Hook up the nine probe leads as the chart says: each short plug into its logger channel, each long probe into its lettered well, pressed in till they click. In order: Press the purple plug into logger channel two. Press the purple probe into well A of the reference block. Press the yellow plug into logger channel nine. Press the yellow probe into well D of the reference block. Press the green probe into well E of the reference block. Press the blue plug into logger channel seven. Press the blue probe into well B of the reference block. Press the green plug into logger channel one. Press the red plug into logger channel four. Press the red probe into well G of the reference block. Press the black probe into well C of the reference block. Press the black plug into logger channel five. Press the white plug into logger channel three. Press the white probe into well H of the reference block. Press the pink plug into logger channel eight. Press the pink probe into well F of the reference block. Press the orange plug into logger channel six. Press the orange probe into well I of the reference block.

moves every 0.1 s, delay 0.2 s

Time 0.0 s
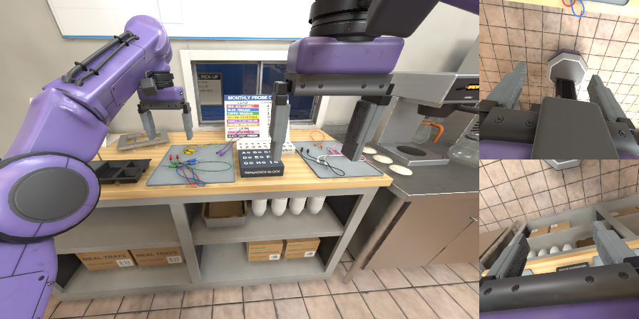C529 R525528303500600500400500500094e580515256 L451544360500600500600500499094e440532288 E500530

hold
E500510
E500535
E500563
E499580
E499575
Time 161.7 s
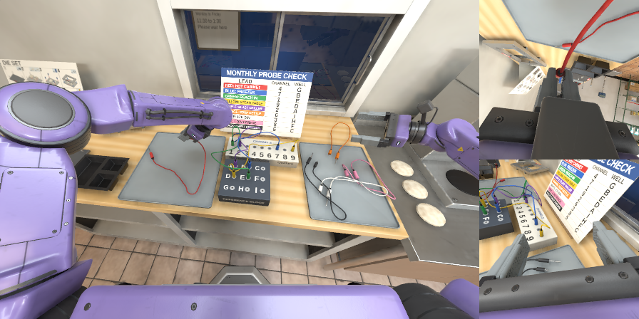C551 R599594364419528552546475585094e631569253 L450608366428567519490517402011e434540302 E500552

L571501499527470482500e551506495
L567507501528474479500e539507495
L560512504527478477500e525504495
L554515505525481475500e514501496
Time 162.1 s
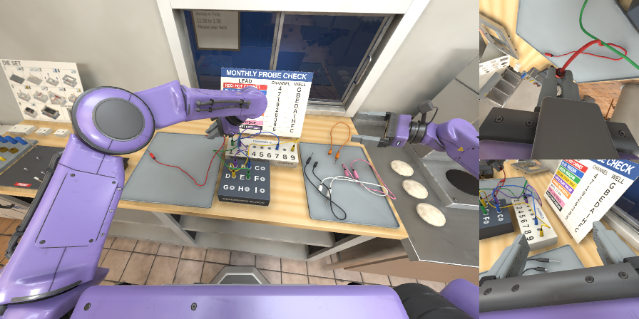C551 R599594364419528552546475585094e631569253 L475608366436575515533545417011e454542300 E500552

L548518507523485473500e504498498
L543519508521488472500e497495499
L538520510519491471500e490493500
L535520510517492471500e486494502
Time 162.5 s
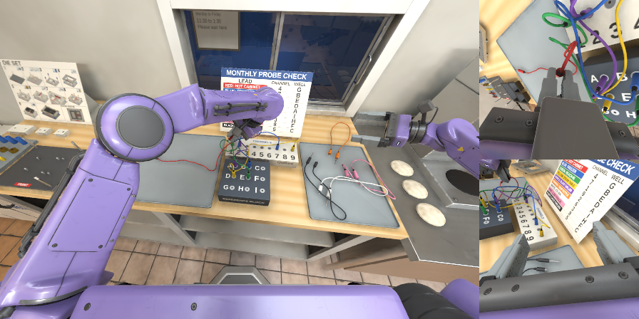C551 R599594364419528552546475585094e631569253 L494614368456586527563551442011e458542299 E500552

L532521511515494470500e483496503
L529522512513496470500
L525521513511498469500
L522520514510500470500
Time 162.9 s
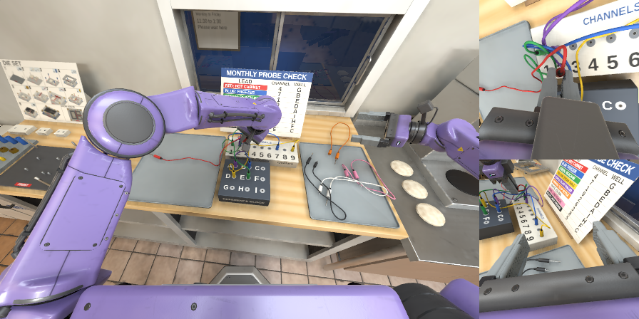C551 R599594364419528552546475585094e631569253 L506621372484590542584535458011e454541300 E500552

L518517514508501472500
L515514513506502475500
L510510510504502482500e484508507
L506507506502502489500
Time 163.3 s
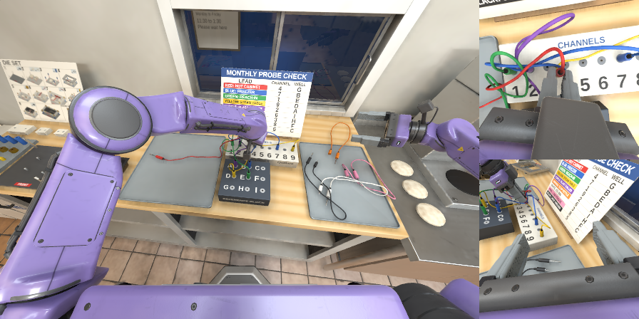C551 R599594364419528552546475585094e632569253 L514627377514585551592509461011e449542302 E500552

L503503504501501494500
hold
hold
hold
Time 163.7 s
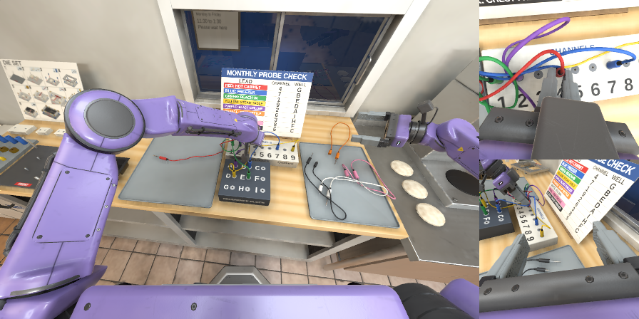C550 R599594364419528552546475585094e632569253 L515629378524582552591499459011e445543303 E500552

L500505504
L500508505
L500510505
L500509505
L500509504
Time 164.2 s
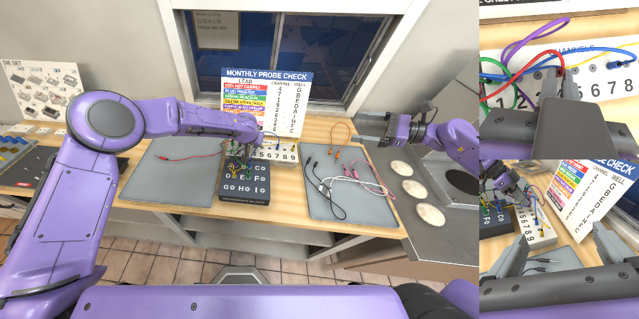C550 R599594364419528552546475585094e632569253 L515630378524582551591499459011e446545304 E500552

L500509504
hold
hold
hold
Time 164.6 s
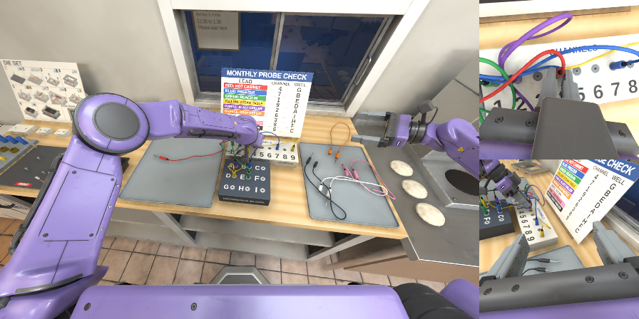C550 R599594364419528552546475585094e632569254 L515632379524582552591499459011e446546305 E500552

hold
L501509503
L501513503
L501515503
L501514503500500501500
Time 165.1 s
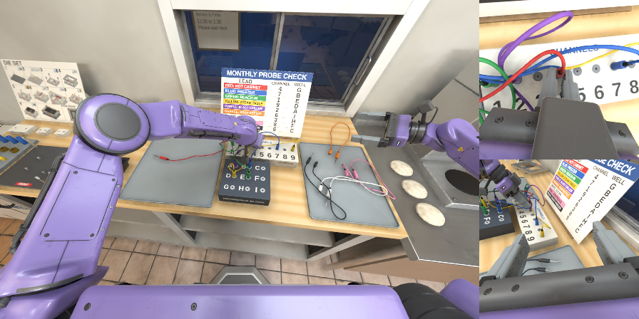C550 R599594364419528552546475585094e632569254 L515633379524582552591499459011e447546305 E500552

L501514503
L501514503
hold
hold
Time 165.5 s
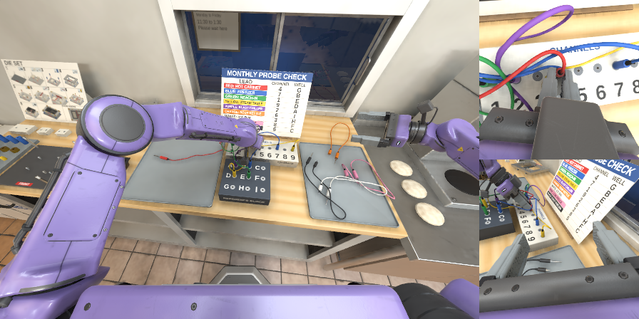C550 R599594364419528552546474585094e632569254 L515634380524581553591500459011e448546305 E500552

L501510504
L501506504499500501510
L501504504
L501502504
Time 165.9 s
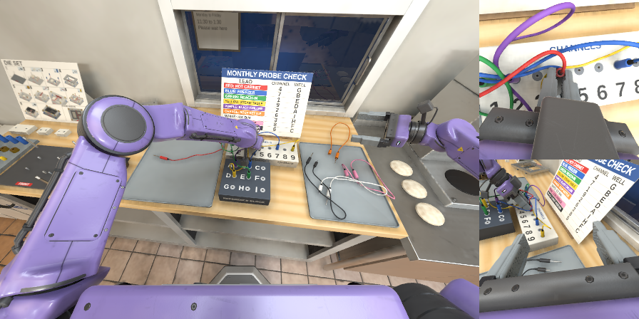C550 R599594364419528552546475585094e632569254 L515635379524582553591500459011e448546305 E500552

L500502504500499500500
hold
hold
hold
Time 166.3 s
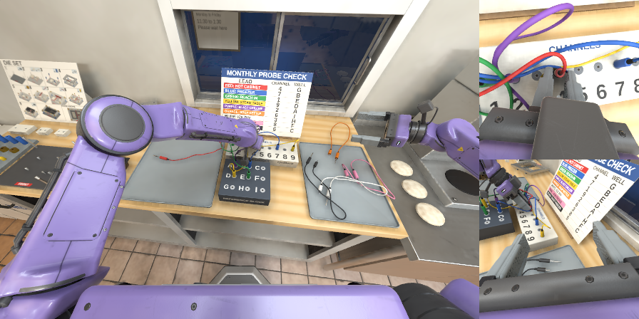C550 R599594364419528552546475585094e632569254 L515635379524582552591499458020e447546305 E500552

hold
hold
hold
L499499502
